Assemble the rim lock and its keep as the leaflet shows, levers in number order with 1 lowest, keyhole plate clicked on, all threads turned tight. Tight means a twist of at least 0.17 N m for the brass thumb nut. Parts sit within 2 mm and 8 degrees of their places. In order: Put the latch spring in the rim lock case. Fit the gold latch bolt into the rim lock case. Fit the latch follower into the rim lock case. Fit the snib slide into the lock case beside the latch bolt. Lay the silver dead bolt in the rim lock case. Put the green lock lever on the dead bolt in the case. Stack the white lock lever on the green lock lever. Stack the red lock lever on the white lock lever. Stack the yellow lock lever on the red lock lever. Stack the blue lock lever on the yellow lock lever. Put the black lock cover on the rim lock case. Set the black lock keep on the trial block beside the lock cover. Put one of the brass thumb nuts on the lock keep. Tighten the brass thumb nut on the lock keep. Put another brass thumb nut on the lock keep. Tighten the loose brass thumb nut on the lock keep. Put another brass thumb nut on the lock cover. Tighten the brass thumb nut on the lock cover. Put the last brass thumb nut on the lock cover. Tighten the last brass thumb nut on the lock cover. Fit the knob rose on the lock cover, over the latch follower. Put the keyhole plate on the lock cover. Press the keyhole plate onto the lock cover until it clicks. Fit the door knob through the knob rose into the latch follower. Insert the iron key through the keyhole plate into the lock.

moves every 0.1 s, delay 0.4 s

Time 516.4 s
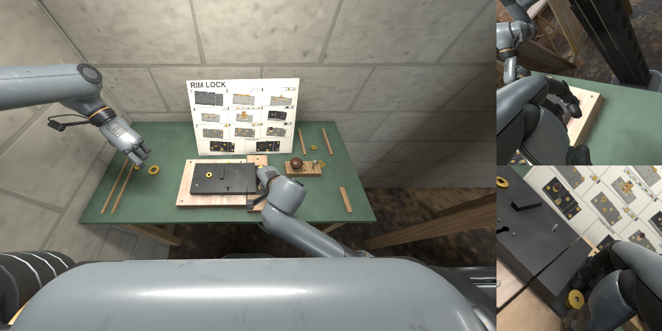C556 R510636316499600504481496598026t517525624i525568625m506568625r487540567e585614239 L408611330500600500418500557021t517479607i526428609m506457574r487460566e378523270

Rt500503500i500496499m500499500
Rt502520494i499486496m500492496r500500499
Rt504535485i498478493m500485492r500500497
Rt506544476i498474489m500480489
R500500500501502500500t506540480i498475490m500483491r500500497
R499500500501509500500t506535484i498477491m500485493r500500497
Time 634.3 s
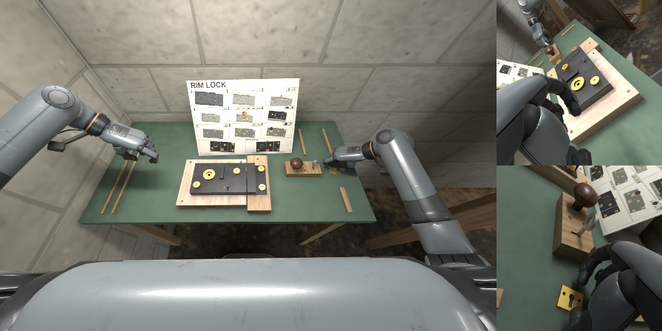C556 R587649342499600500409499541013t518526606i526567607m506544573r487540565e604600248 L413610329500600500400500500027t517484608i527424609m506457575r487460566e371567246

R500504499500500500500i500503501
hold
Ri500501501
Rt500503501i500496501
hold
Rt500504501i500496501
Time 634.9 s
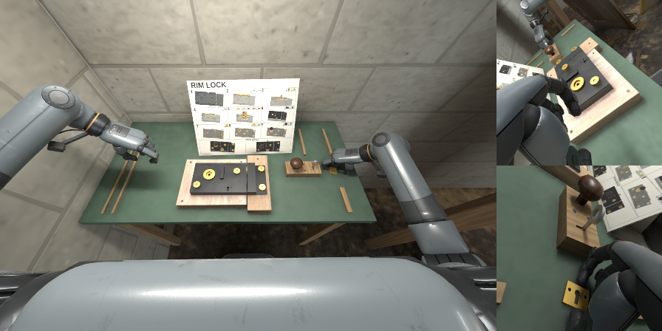C556 R587652342499600501409499541018t517523607i526569608m506544575r487540567e603601248 L413610329500600500400500500027t517484608i527424609m506457575r487460566e371567247

Ri500495500
Rt500503500
R500504500t500499500i500499500
Rt500501500i500498499m500500499r500500499
Rt501503500i500497499m500500497r500500497
hold
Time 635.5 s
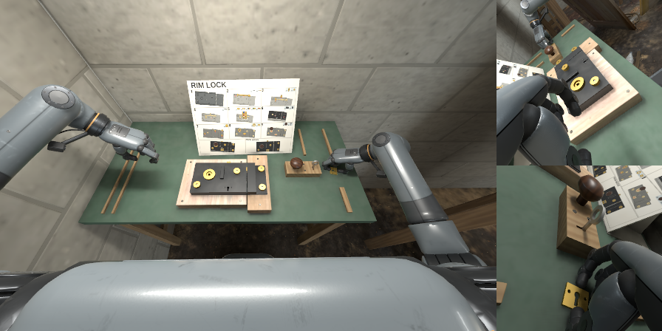C556 R587651342499600501409499541013t517525607i526565609m506544575r487540567e603601248 L413610329500600500400500500027t517484608i527424609m506457575r487460566e371567247

Rt500503500i500496499m500500497r500500497
Rm500500497r500500497
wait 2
R500500500m500500498r500501499
R500494500500500500500
R500490500
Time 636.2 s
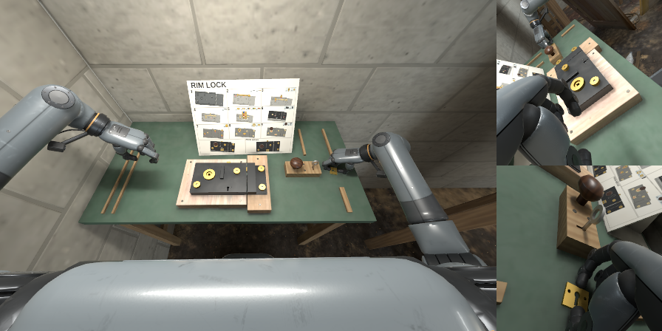C556 R587651342499600500409499541012t517526607i526565609m506544571r487540562e603601248 L413610329500600500400500500027t517484608i527424609m506457575r487460566e371567247

R500489500t501504498i500495498
R498481499500504500500
R495469499500509500500t501505498i500493498m500500498r500501498
R486464496500512500500
R473464492500515500500t500506498i499492497m500500497r500501497
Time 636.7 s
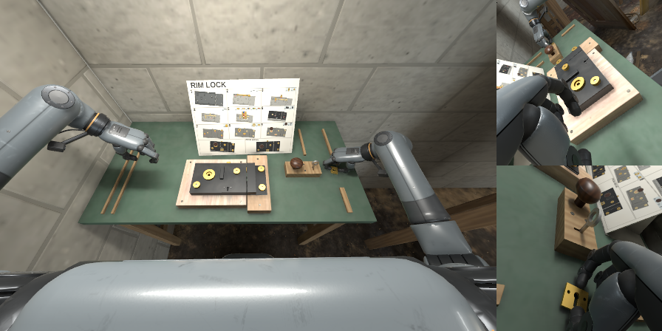C556 R587649342500600500409499541012t517526608i526565609m506544568r487541561e603600247 L413610329500600500400500500027t517484608i527424609m506457575r487460566e370567246

R461474489500516500500e493509482
R453485487500516501500e487513483
R449494486499516501500e485514485
R449498487499517500500e484514488
R449500487500517500500e481516491
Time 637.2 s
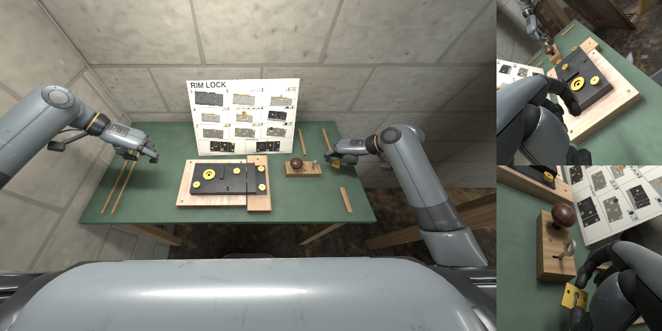C556 R581634340500600501418500557012t517526608i526564610m506544566r487542558e605599242 L413610329500600500400500500027t517484608i527424609m506457575r487460566e370567246

R448500486500516500500e478517494
R448500485500516500500
R448499486500516500500
R449499487500516500500
R449499487500516500500
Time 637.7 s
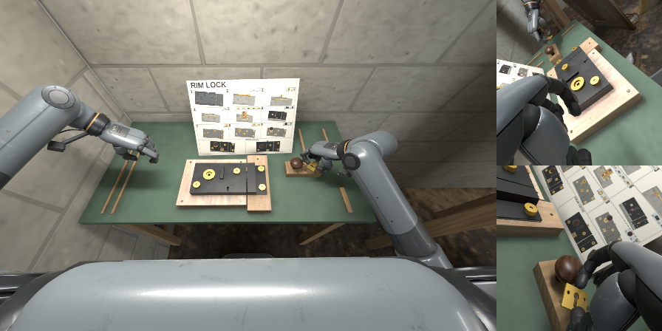C556 R554630333501600500440500580012t517526608i526564610m506544564r487542557e596607235 L413610329500600500400500500027t517484608i527424609m506457575r487460566e371567246

R449499487500516500500
R449499486500516500500
R449499486500517500500
R449499487500517500500e459508514
R449500487500516500500e465504522
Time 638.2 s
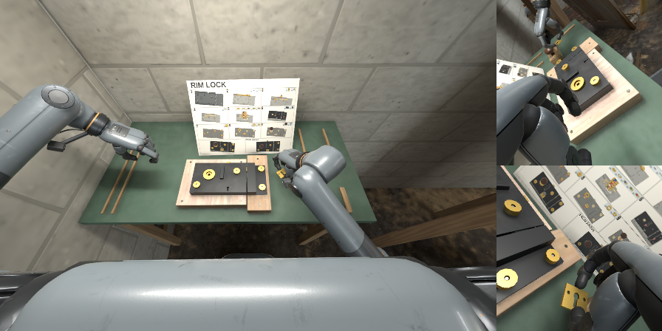C556 R525629326501600500467500594012t517526608i526564610m506544564r487542557e581616236 L413610329500600500400500500027t517484608i527424609m506457575r487460566e371567247

R449501486500516500500e463502521
R454506487500516500500
R459512489500514501500
R473512493500509501500
R490509497499504500500
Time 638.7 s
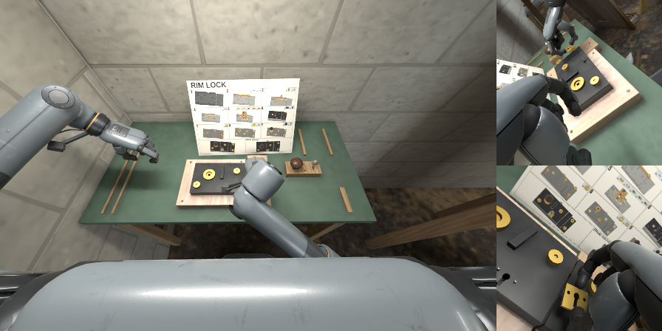C556 R497628318501600500498500600012t517526608i526564610m506544564r487542557e560622244 L413610329500600500400500500027t517484608i527424609m506457575r487460566e371567247

hold
R502502500
Rt502506497m500501499r500501499
hold
hold
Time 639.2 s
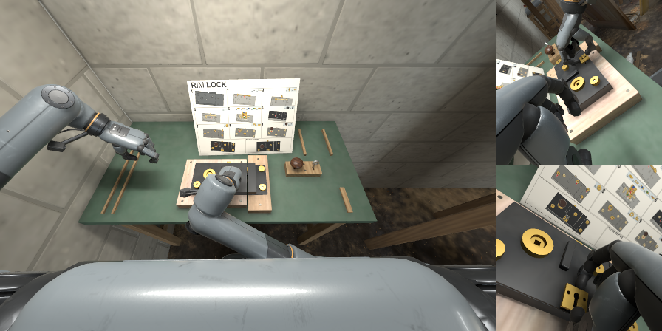C556 R480633314501600500519500598012t517526608i526564610m506544564r486542557e545622246 L413610329500600500400500500027t517484608i527424609m506457575r487460566e371567247

R500499501498502500500e498499505
R501498502496503499500e494498510
R500497502496503499500
R500499500
hold
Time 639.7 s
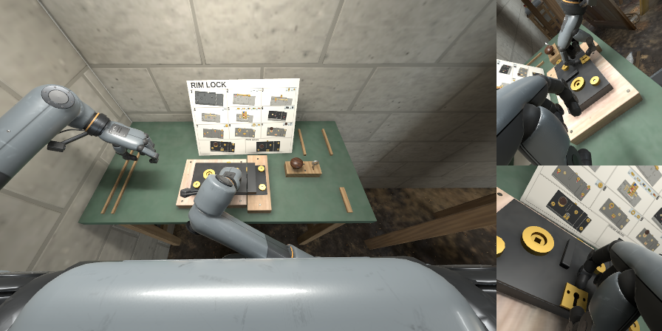C556 R480633314501600500519500598012t517526608i526564610m506545563r486543556e545622246 L413610329500600500400500500027t517484608i527424609m506457575r487460566e371567247

hold
hold
hold
R500500500500499500500
R500500500499498500500
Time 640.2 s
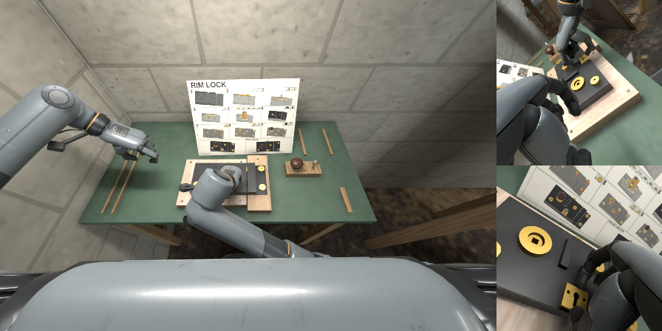C556 R480633314502600495523505597013t517526608i526564610m506545563r486543556e543621248 L413610329500600500400500500027t517484608i527424609m506457575r487460566e371567246

R501501500499497500500
R501502501
R500503500
R500503500
R500502500
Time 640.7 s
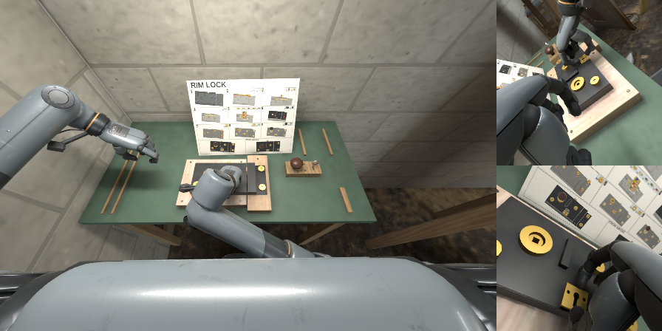C556 R480633314502600494522505598013t517526608i526564610m506545563r486543556e543621248 L413610329500600500400500500027t517484608i527424609m506457575r487460566e371567246

hold
hold
Ri500494497
Rt500503499i500497499
Rt500499500i500501500
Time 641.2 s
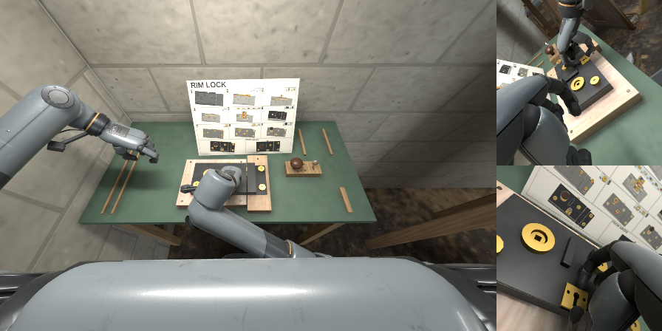C556 R480634314502600494520506598013t517526608i526564610m506545563r486543556e544621248 L413610329500600500400500500027t517484608i527424609m506457575r487460566e371567246

hold
Rt500498500i500502500
Rt500497500i500505500m500499503r500499502
Rt500498500m500500506r500498506
Ri500502499m500500506r500497506
Rm500500506r500498506
R500499500m500499505r500499505
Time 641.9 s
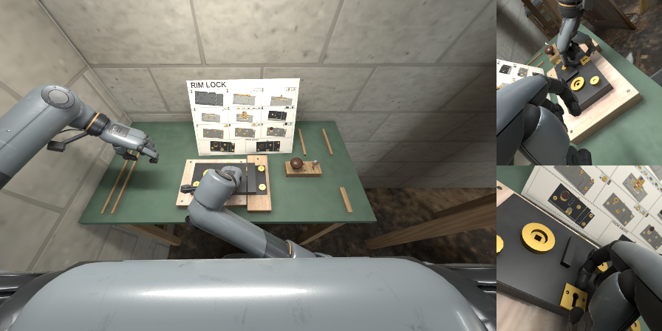C556 R480634314502600494520506598014t517525608i526565610m506545563r486543556e544621248 L413610329500600500400500500027t517484608i527424609m506457575r487460566e371567246

R500496500m500499504
R500495500502500501500t500501499
R500497499505502502500
R500499499505502502500m500500501
hold
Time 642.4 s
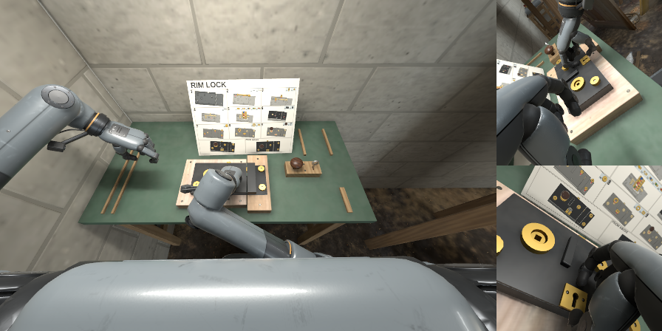C556 R480634314502600494520506598017t517523608i526569609m506544572r487540565e544621248 L413610329500600500400500500027t517484608i527424609m506457575r487460566e371567246

hold
Rt500501500i500499500
R501500500501500501500t500505500i500495500
hold
hold
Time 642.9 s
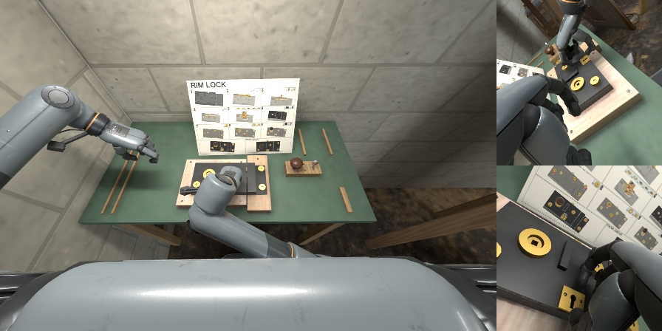C556 R480633314500600500522501598016t517524607i526569609m506544575r487540566e545621247 L413610329500600500400500500027t517484608i527424609m506457575r487460566e371567247

R500502500t500499500
R500505500t500502499i500497499m500500497r500501498
R500506500t500501500i500499500m500501500r500500501
R501507500i500498500m500501500r500500501
R501507500i500501501m500500501
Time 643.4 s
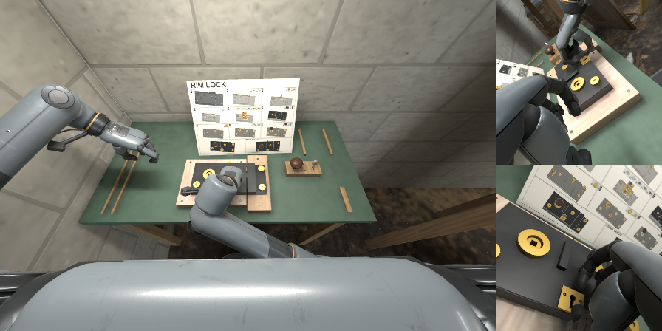C556 R480633314499600501522500598009t517528607i526564609m506544575r487540566e546622247 L413610329500600500400500500027t517484608i527424609m506457575r487460566e371567247

R501510500
R501512500i500502501e504500501
R501514500i500502502
Rt500499502
Ri500501502
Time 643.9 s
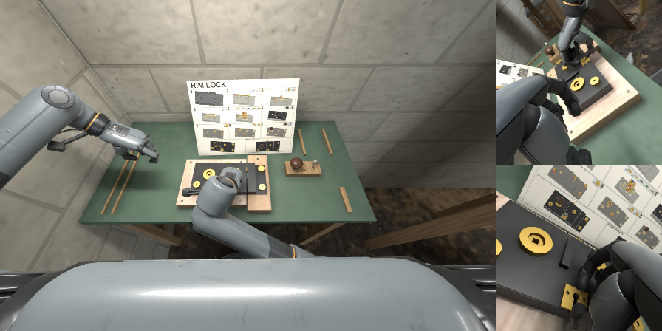C556 R480635315498600501522499598008t517529606i525562608m506544574r487540567e547622247 L413610329500600500400500500027t517484608i527424609m506457575r487460566e371567247

Rt500501502i500499501m500500499r500500499
Rt501504501i500497500m500500497r500500497
R501511501i500496499
R501504501499500499500m500500497r500500497
R500495501500500500500i500497500m500500497r500500497
R500484501501500501500t500504500i500498500m500500497r500500497
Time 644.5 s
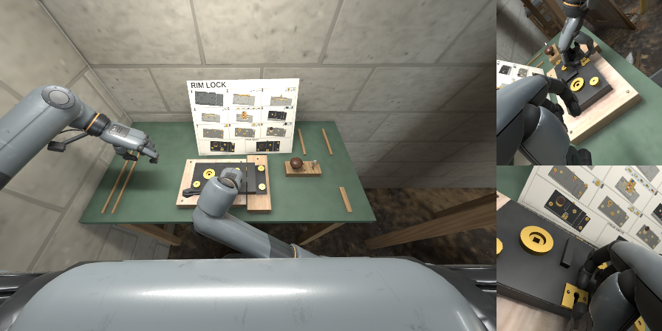C556 R480635315497600502522499598007t518530605i526563607m506544574r487540566e547622247 L413610329500600500400500500027t517484608i527424609m506457575r487460566e370567247

R500475500t499496502i500504503m500500505r500500504
R500482499
Rt499496501
R500499500i500501500
hold
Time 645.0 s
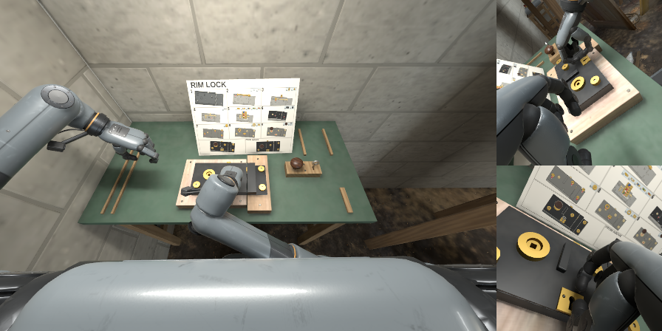C556 R480630314497600502521499598002t518534606i525560607m506544569r487540561e547622246 L413610329500600500400500500027t517484608i527424609m506457575r487460566e371567246

R500497500
R500489500
R500484500e497498511
R500489500e500498511
hold
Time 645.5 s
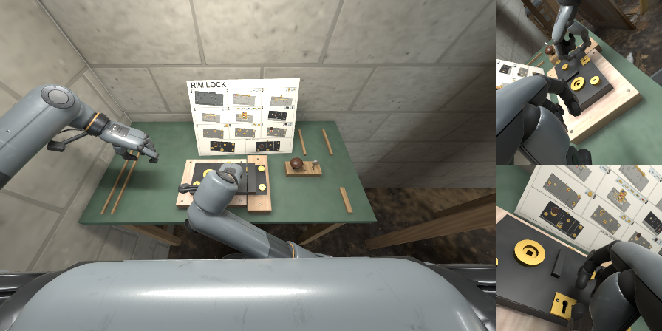C556 R480627314497600502521499598008t517529607i525564609m506544575r487540566e545621248 L413610329500600500400500500027t517484608i527424609m506457575r487460566e371567246

hold
hold
Ri500500501
Rt500495506i500506508m500500506
Rt500487513i502521515m500507526
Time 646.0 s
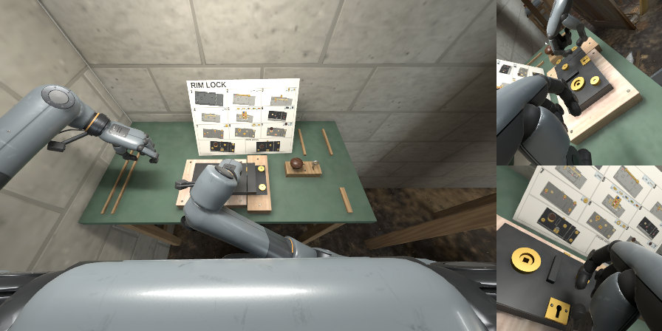C556 R480623314497600502521499598008t517529607i525564609m506544575r487540566e544621251 L413610329500600500400500500027t517484608i527424609m506457575r487460566e371567246

Rt500471515i503534513m500533544
Rt500469510i503530506m500556540
Rt500474502i502520499m500548521
Rt500486498m500527504
Rt500493498m500514499
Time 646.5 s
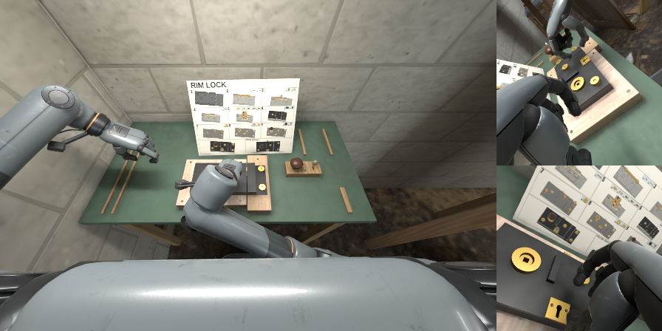C556 R480623314497600502521499598027t517520617i527579622m506547594r487540566e544621251 L413610329500600500400500500027t517484608i527424609m506457575r487460566e371567246

hold
R505500501500499500500t500503501i500496501m500496499
R517499507500494500500t500509501i499491501m500489499
R530498513500490500500t500511502i499489501m500488500
R541498517500487499500t500511500i499490499m500488500
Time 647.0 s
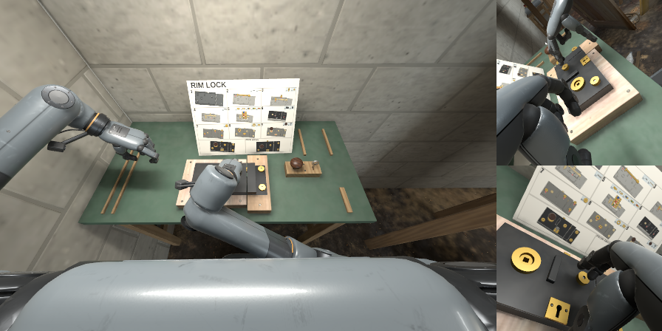C556 R480623314497600502521499598096t517488622i529606623m506602625r487540566e544621251 L413610329500600500400500500027t517484608i527424609m506457575r487460566e371567246

R546498518500485499500t500511500i499491499m500489500
R547497519501484499500t500510500i499491500m500495500
R547497519501484499500t500505500m500496500e543494495
R547497520501484499500t500501500i500499500m500499500
R547498520501484500500t500511500i500495500m500493500r500500499
